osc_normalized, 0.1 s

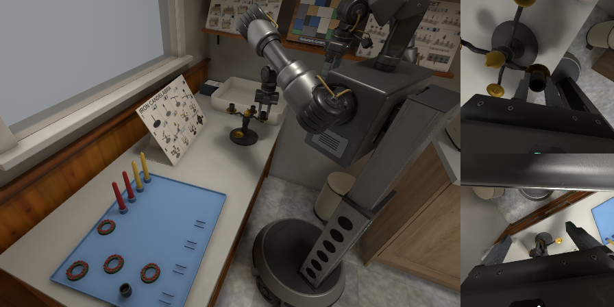R 210 15 462, 0 0 -100, -26 97 0, 110. L 464 40 172, 0 0 -100, -72 -69 0, 28. Base. Camera -224 837 766, 58 -50 -64, -61 -79 8

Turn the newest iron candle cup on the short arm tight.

[0.000, 0.000, 0.000, 0.000, 0.000, 0.000, -1.00, 0.000, 0.001, 0.000, -0.012, 0.006, -0.287, 0.67, 0.000, 0.000, 0.000]
